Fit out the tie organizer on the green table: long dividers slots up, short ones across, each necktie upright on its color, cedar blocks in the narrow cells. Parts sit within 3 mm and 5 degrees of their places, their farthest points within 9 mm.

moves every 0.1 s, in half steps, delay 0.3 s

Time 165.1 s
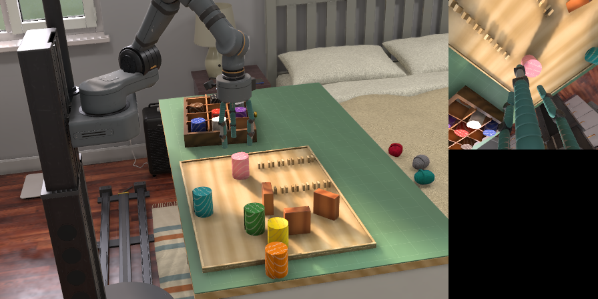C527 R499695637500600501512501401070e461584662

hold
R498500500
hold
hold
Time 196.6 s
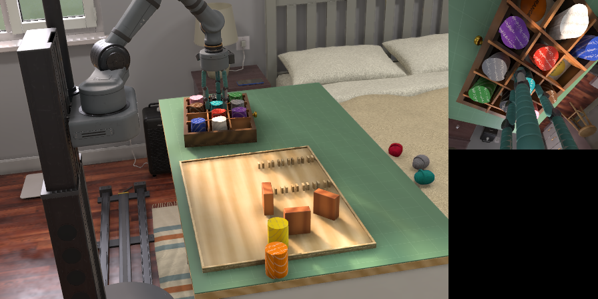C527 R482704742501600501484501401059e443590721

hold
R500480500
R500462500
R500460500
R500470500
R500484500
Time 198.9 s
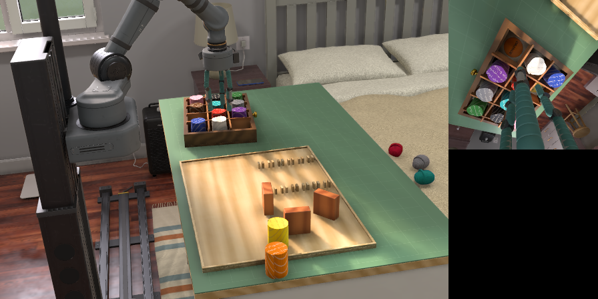C527 R486696718501600501484501401059e444586694

hold
R504494481500500500510
R509486455
R515484427
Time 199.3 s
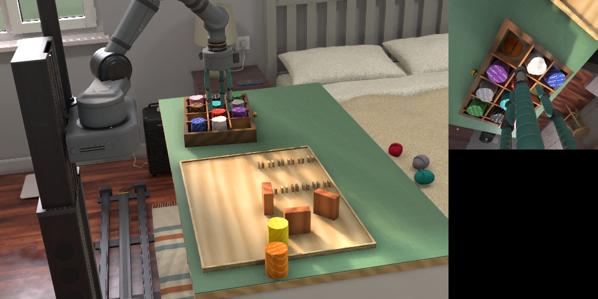C527 R486695718501600501484501401059e444586694

R519490408500498500500
R521494399
R520496395
R520496395498498502500
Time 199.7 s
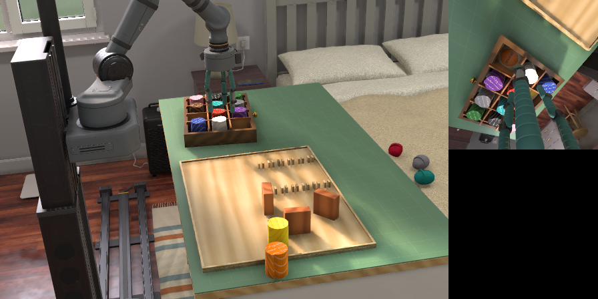C527 R489693703501600501484501401069e445582686

R520496395
R520498395
R520498395498498500500
R520498395
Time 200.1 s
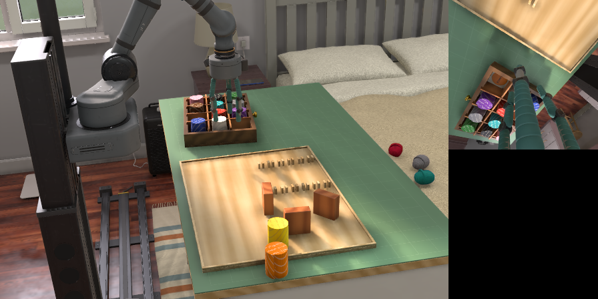C527 R494692680500600501485501401069e448580675

R522498395
R522500395
R520500395500498500500e526510447
R520500395
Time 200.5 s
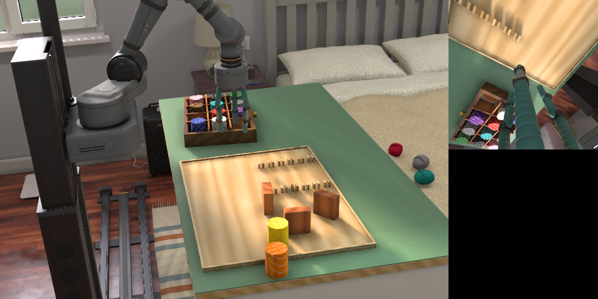C527 R498691656500600501486501401069e453579663

R520500395
R522500395
R522502395498498500500
R522500395
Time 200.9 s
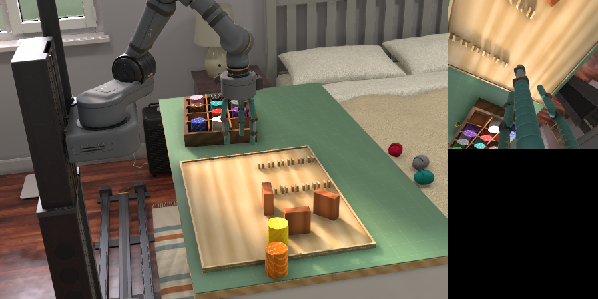C527 R503691633500600501487501401069e460581651

R522500395
R522502395500498498500
R520502395
R520502395
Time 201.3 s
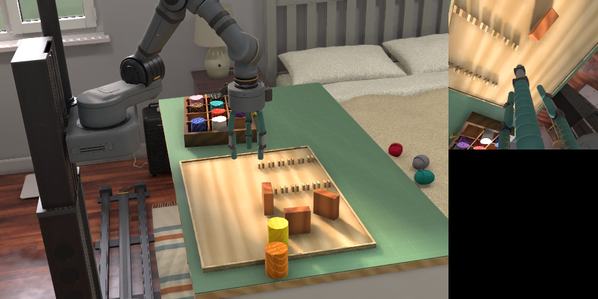C527 R507691609499600501488501401069e467584636

R522502395498498498500
R522504395
R522504395e525536427
R522504393
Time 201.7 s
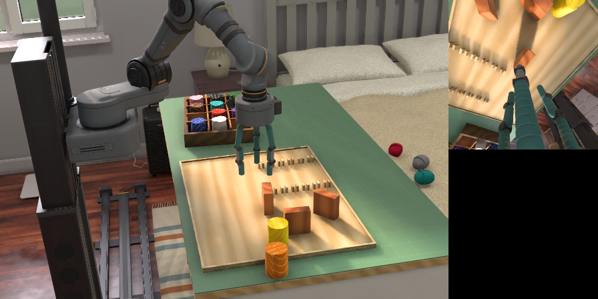C527 R512692586500600501490501401069e474589620

R520506395500498498500
R520508395
R521508399498498498500
R518508414
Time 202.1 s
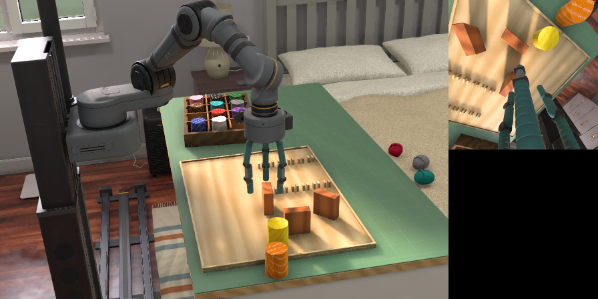C527 R516693563499600501491501400069e479597603

R514510432
R511514455
R507516474
R504510489
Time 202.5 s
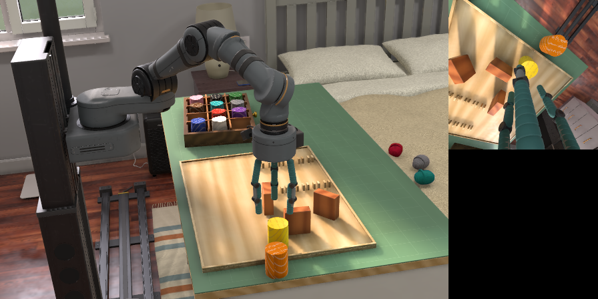C527 R520695543499600500492500400069e483605587

hold
hold
hold
hold
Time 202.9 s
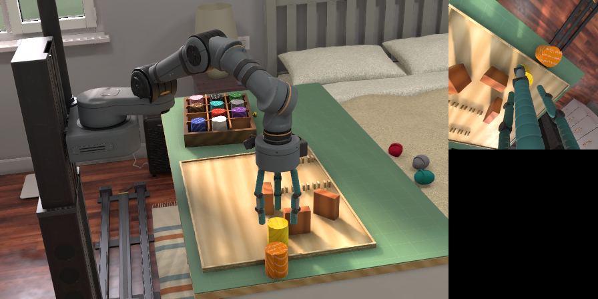C527 R521697540500600500492500400069e484608584

R500516500
R502532500
R502536500
R500528500
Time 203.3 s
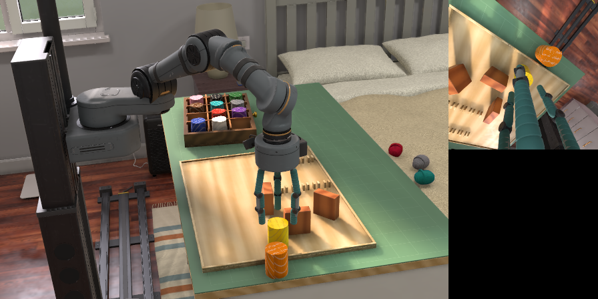C527 R520698540500600500492500400069e484608584

R498516500
hold
hold
R502498500500500500473
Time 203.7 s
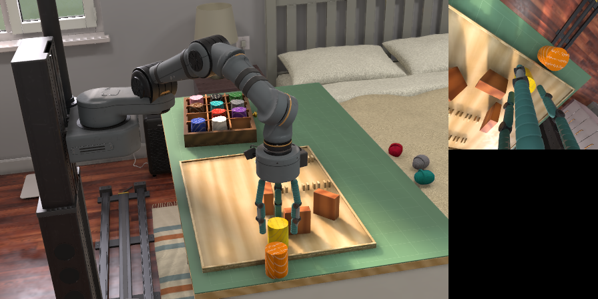C527 R521704540500600500492500400069e485611583

hold
hold
hold
hold
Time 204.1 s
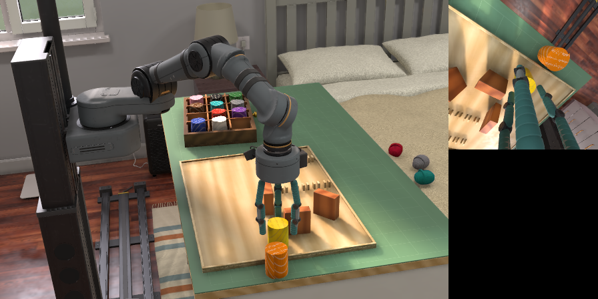C527 R521704540500600500492500400063e485611583

hold
R500500500500500500497
hold
R500500500500500500490
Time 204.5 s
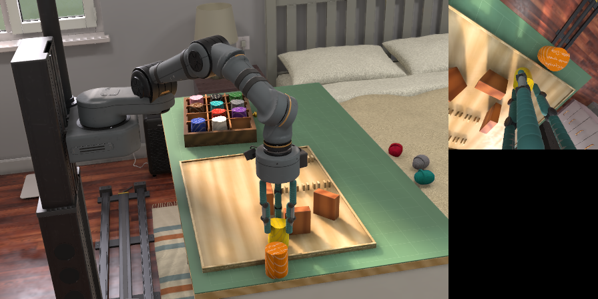C527 R521704540500600500492500400043e485611583

R500502500500500500504
R500502500500500500505
hold
R500500500500500500497
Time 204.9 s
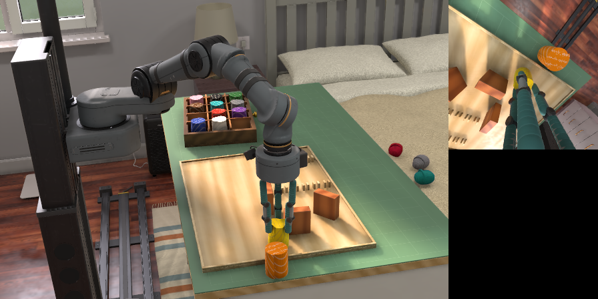C527 R521704540500600500492500400038e485611583

hold
hold
hold
hold
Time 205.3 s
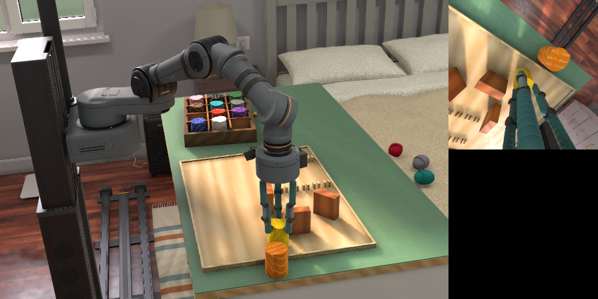C527 R521704540500600500492500400040e485611583

R500474500
R500448500
R500428500
R499420504
R494430518
R488450539502502500500
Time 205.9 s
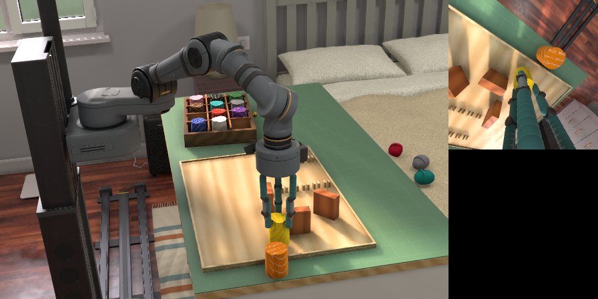C527 R521697540500600500492500400040e483606584

R480468568500504502500e483462563
R472478590500504502500e477460583
R469484603500506502500
R467486603500506502500
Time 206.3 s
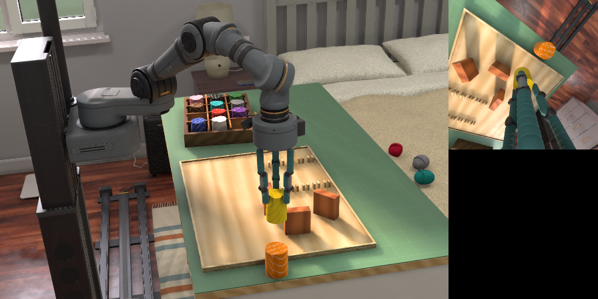C527 R519683546501600500491500400040e480597592

R467490601500506502500
R467492603502506502500
R467494605502506502500
R467494603502506502500
